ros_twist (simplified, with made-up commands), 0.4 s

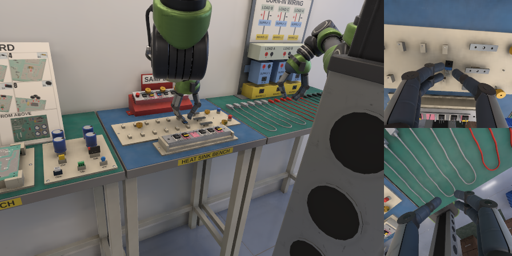R 392 -410 113, 0 0 -100, -50 -87 0, 24, tips 0 -21 146, 12 20 147, -12 20 147. L 514 -24 31, 0 0 -100, -3 -100 0, 14, tips 0 16 145, 12 -15 146, -12 -15 146. Base. Camera -227 386 392, 77 -46 -43, -48 -87 7

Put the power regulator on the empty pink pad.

right_twist: {linear: {x: 0.000, y: 0.000, z: 0.000}, angular: {x: 0.00, y: 0.00, z: 0.00}}
right_gripper: {position: 0.024}
right_thumb: {thumb_x: 0.000, thumb_y: 0.000, thumb_z: 0.000}
right_index: {index_x: 0.000, index_y: 0.000, index_z: 0.000}
right_middle: {middle_x: 0.000, middle_y: 0.000, middle_z: 0.000}
left_twist: {linear: {x: -0.001, y: 0.000, z: -0.023}, angular: {x: 0.00, y: 0.00, z: -0.03}}
left_gripper: {position: 0.015}
left_thumb: {thumb_x: 0.000, thumb_y: 0.000, thumb_z: 0.000}
left_index: {index_x: 0.000, index_y: 0.000, index_z: 0.000}
left_middle: {middle_x: 0.000, middle_y: 0.000, middle_z: 0.000}
cmd_vel: {linear: {x: 0.000, y: 0.000}, angular: {z: 0.000}}
